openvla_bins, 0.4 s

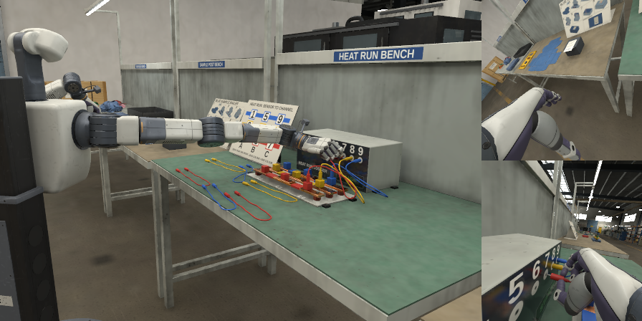R 367 -3 1408, 71 69 13, 43 -28 -86, 0, tips 18 35 106, 18 57 108, 6 44 64, -10 43 57, -21 41 52. L -680 -161 1733, 0 97 23, -16 23 -96, 96, tips 15 12 123, 21 -106 124, 4 -106 125, -13 -107 122, -28 -104 102. Base. Camera 1252, 0 -97 -23

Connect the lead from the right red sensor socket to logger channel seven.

127 126 129 128 128 128 0 128 128 128 128 128 128 128 128 128 128 128 128 128 128 128 128 128 128 128 128 128 255 128 128 128 128 128 128 128 128 128 128 128 128 128 128 128 128 128 128
